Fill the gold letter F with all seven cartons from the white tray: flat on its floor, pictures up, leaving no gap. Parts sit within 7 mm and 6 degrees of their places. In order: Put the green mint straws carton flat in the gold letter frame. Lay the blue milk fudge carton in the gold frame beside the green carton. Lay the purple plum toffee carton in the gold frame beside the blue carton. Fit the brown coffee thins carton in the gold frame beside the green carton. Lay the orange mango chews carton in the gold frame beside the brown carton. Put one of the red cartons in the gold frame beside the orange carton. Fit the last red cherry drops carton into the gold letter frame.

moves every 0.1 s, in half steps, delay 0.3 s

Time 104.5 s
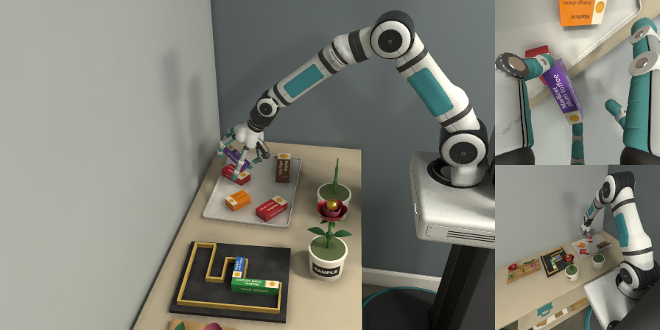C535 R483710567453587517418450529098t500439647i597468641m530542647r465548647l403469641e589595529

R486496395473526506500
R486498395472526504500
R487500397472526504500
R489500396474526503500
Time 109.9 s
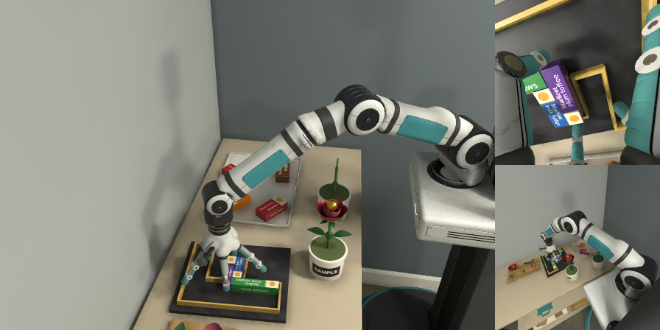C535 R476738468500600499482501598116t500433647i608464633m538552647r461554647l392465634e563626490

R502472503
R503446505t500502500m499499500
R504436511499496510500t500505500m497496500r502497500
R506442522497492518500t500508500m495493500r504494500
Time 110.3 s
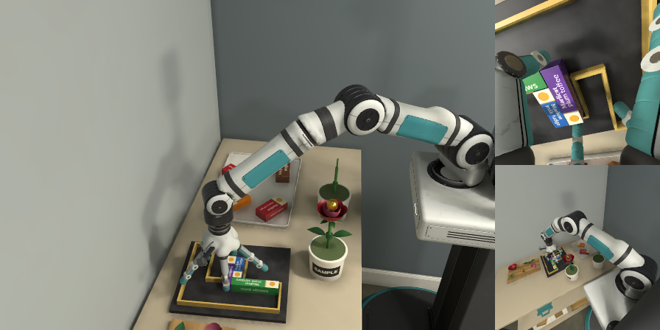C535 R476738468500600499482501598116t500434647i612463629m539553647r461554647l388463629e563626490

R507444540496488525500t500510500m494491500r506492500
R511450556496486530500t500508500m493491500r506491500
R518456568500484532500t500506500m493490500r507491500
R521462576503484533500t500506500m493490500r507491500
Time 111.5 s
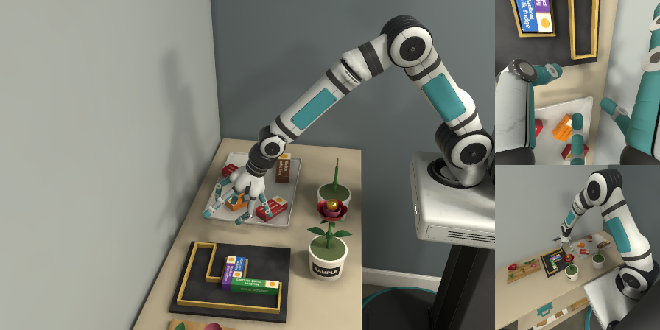C535 R484711505453588498456479587072t500455647i612463629m526535647r474535647l388463630e591590508

R540492602525476495500t500501500i501500500m500501500r499501500l498500499
R540496602525476495500t500499500l499500500
R542498601525478495500i503499498m501501500l498499498
R543498600526478492500i503499497
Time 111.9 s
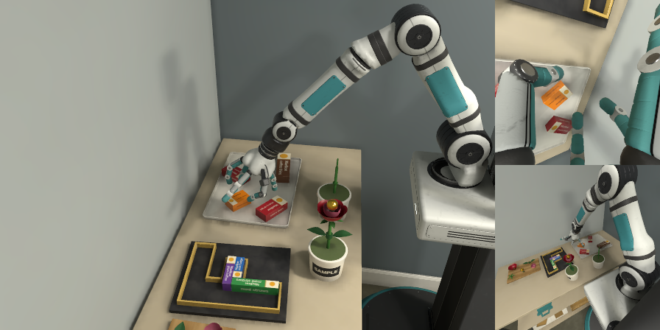C535 R491709527451587505442463573067t500458646i612464630m524534646r476533646l389464630e597587515

R546500600525478491500
R543502600523478487500l496499497
R545502599518478483500l496499496
R544504597514478476500
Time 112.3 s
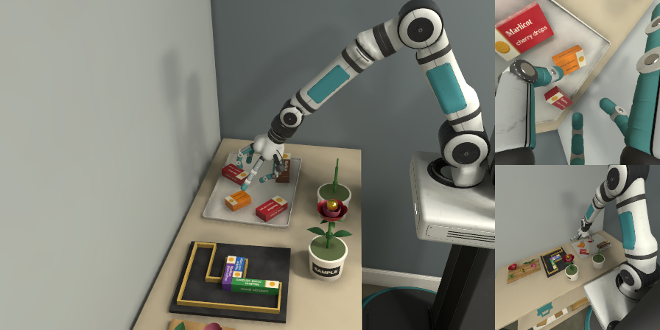C535 R500709549453587512429454553069t500457646i611464630m525534646r475534646l389464631e602585521

R544508592507480473500l499500499
R543510586504482470500
R542510582498482469500
R542512577494482469500
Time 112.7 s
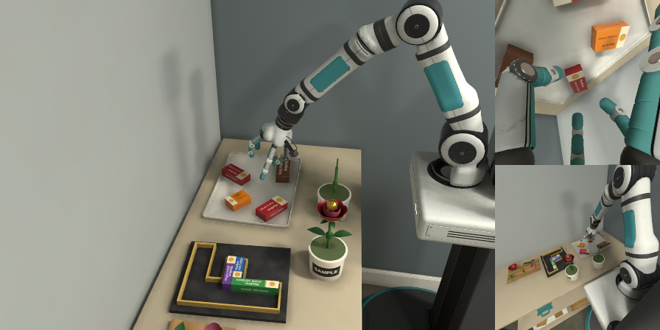C535 R509710570462591517416458534069t500457646i613463629m525534646r475534647l388463629e603586527

R542518573489484469500
R541524567488484470500
R533530550489486476500
R522530531490490483500
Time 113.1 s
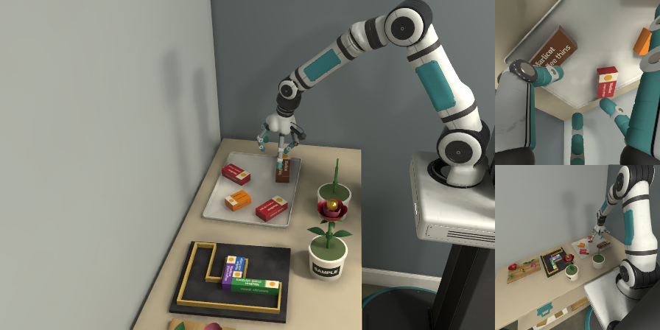C535 R519713588481598511404479521069t500457646i613463629m525534646r475534647l387463629e599590537

R512518514494496490500
hold
hold
R501498497
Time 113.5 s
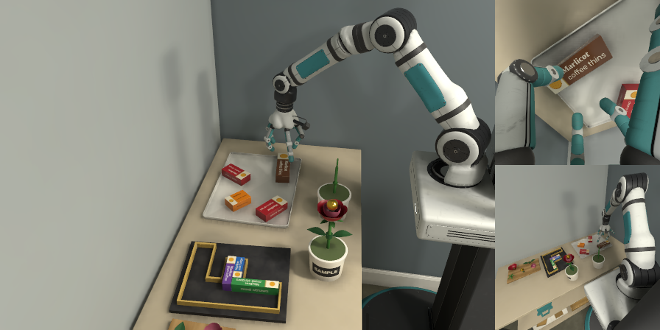C535 R526718598497600502401497512069t500457646i613463629m525534646r475534647l387463629e594599547

hold
hold
R502500499
R501500497
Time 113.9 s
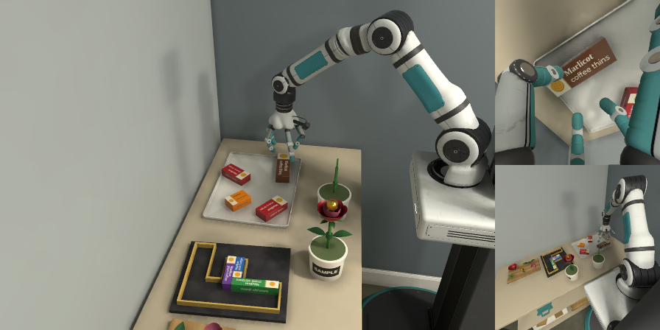C535 R527720599500600500401500511069t500457646i613463629m525534646r475534647l387463629e593600547

hold
hold
hold
R503522498
R503546498
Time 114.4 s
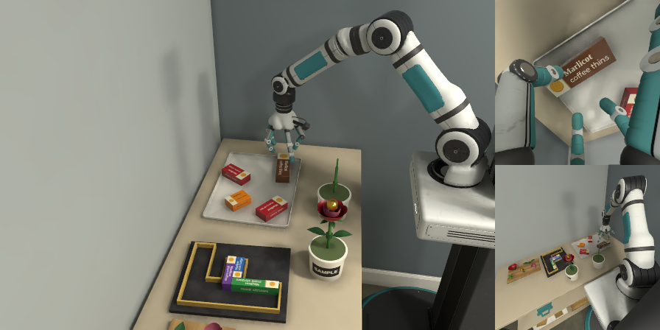C535 R527720599500600500401500511069t500457646i613463629m525534646r475534647l387463629e593600547

R502558499
R503556501
R503550501
R502540499
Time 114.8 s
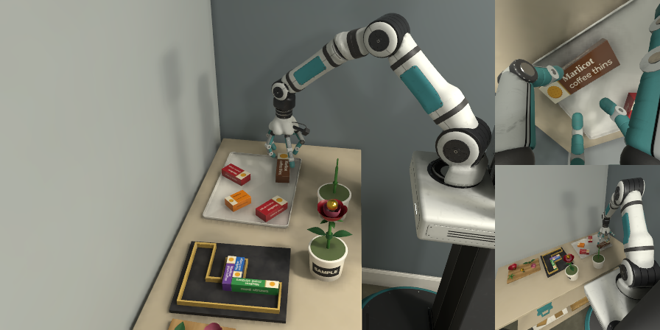C535 R527727599500600500401500511069t500457646i613463629m525534646r475534647l387463629e591602549

R502530499
R502524499
R502512499
hold
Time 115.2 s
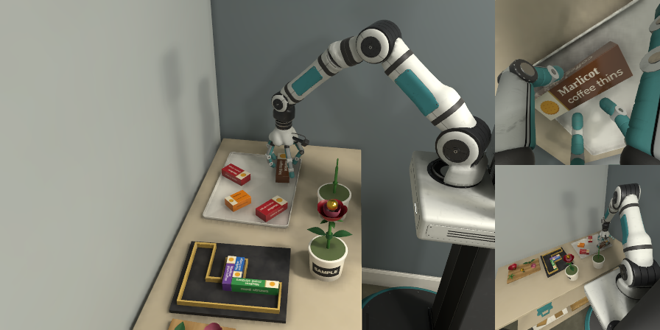C535 R527738599500600500401500511069t500457646i613463629m525534646r475534647l387463629e588607552

R502498499
Rt500501500m499499500r501499500
Rt500504500m497496500r503496500
Rt500508500m495493500r505493500
Rt500510500m494492500r506491500
Rt500501500i499500501m499499500r501499500
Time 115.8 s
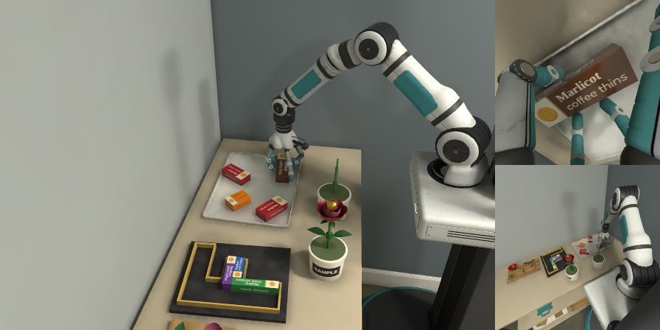C535 R527740599500600500401500511069t500457646i613463629m525534646r475534647l387463629e587609552

Rt500504499i495501504m498497499r503496499l504501504
R502496499i494502505r502497498l506502505
R502478499t500505499i494502505m497496499r503496499l506502505
R502454499i494502505l506502505
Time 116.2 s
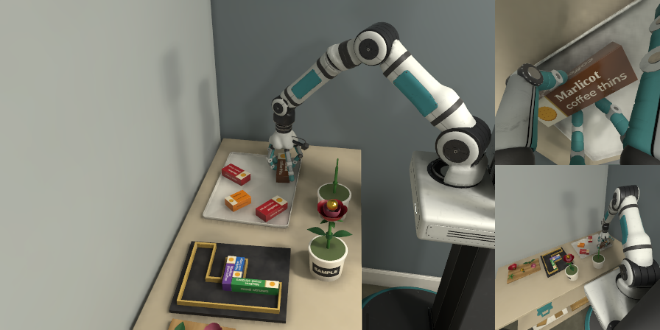C535 R527740599500600500401500511055t500464647i613463629m520528647r479528647l387463629e587609552

R502436499i494502505l506502505
R502428499t500505499i494502505m498496499r502496499l506502505
R502428499i494502504l505502504
R502438499
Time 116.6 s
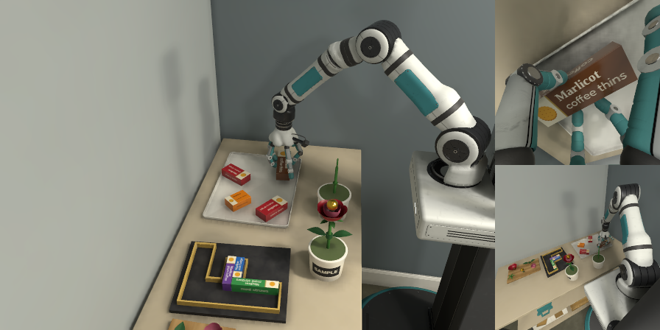C535 R527736599500600500401500511053t500465646i606465635m520528646r480528647l394465635e588606551

R501462502t500506498i498501501l501500500
Ri497501502
hold
R502498499i497501502l503501502
